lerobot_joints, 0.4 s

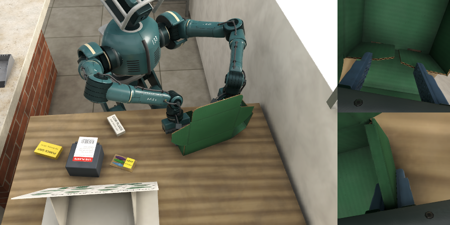R joints 118 19 -124 105 90 -63 98, 485 -81 24, 34 -9 -94, -27 -96 -1, 10. L joints 110 27 -108 79 109 -85 -58, 530 141 91, 1 0 -100, -96 28 -1, 65. Torso joints 266. Base. Camera 996 -549 1061, -50 40 -77, 61 80 2
{"right_j1.pos": 117.7, "right_j2.pos": 18.9, "right_j3.pos": -123.6, "right_j4.pos": 104.7, "right_j5.pos": 89.5, "right_j6.pos": -63.2, "right_j7.pos": 98.3, "right_grip.pos": 9, "left_j1.pos": 110.0, "left_j2.pos": 27.1, "left_j3.pos": -107.7, "left_j4.pos": 79.1, "left_j5.pos": 108.9, "left_j6.pos": -85.4, "left_j7.pos": -57.9, "left_grip.pos": 59, "t1.pos": 265.9, "forward.pos": 0.0, "left.pos": 0.0, "turn_left.pos": 0.0}

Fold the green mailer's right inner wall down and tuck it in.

{"right_j1.pos": 115.5, "right_j2.pos": 18.2, "right_j3.pos": -125.0, "right_j4.pos": 103.9, "right_j5.pos": 88.1, "right_j6.pos": -61.5, "right_j7.pos": 99.3, "right_grip.pos": 6, "left_j1.pos": 109.2, "left_j2.pos": 27.1, "left_j3.pos": -108.1, "left_j4.pos": 79.0, "left_j5.pos": 108.8, "left_j6.pos": -85.0, "left_j7.pos": -58.0, "left_grip.pos": 60, "t1.pos": 263.0, "forward.pos": 0.1, "left.pos": 0.2, "turn_left.pos": 0.0}
